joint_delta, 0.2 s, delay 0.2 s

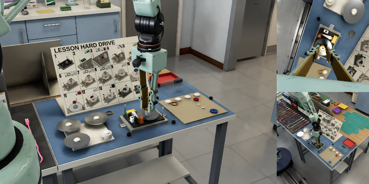R joints -12 56 106 0 18 20, 762 158 67, 0 0 -100, 14 99 0, 31. Torso joints 288. Base. Camera -110 -517 665, 69 57 -44, 64 -77 0

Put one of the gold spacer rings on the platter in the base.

R500513496500491500488 B500500500
